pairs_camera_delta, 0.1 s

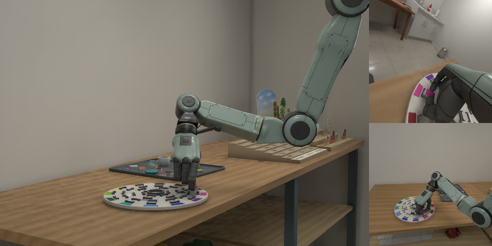R 20 194 1526, 0 100 10, -7 10 -99, 5, tips 22 38 128, 24 71 131, 8 54 76, -14 52 67. Base. Camera 364, 0 -100 -10

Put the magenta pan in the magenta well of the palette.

position x=+1 y=+4 z=+0 rotation rx=+0.0 ry=-0.4 rz=-0.1 grip=-5 thumb thumb_x=+1 thumb_y=+5 thumb_z=-2 index index_x=+1 index_y=-6 index_z=-3 middle middle_x=+0 middle_y=+0 middle_z=+0 ring ring_x=+0 ring_y=+0 ring_z=+0 | base forward=+0 left=+0 turn_left=+0.0
